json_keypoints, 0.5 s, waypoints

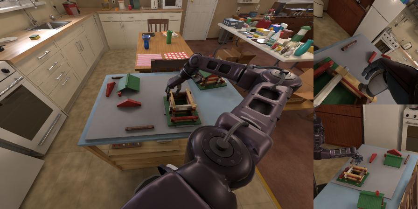R 346 -425 948, -1 -2 -100, 64 77 -3, 18, tips 13 26 103, 20 57 105, 5 55 105, -8 34 54, -18 33 49. Base. Head -45 49. Camera 105 -58 1356, 47 -46 -76, -70 -71 0
{"arm": {"points": [347.7, -422.6, 1068.0, 334.0, -439.9, 948.6, 358.1, -411.0, 947.5], "thumb": [13.1, 25.8, 103.4], "index": [19.7, 56.8, 104.9], "middle": [4.9, 55.4, 104.7], "ring": [-8.5, 33.9, 54.3], "little": [-18.0, 33.0, 48.9]}, "base": [0.0, 0.0, 0.000], "head": [-0.781, 0.856]}

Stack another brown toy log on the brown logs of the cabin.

{"arm": {"points": [345.4, -423.4, 1068.4, 329.6, -443.2, 949.0, 358.0, -409.1, 947.9], "thumb": [12.7, 20.9, 104.2], "index": [19.7, 58.2, 105.3], "middle": [4.9, 58.3, 105.3], "ring": [-8.5, 33.9, 56.1], "little": [-18.0, 32.6, 50.2]}, "base": [12.9, 5.4, 0.023]}
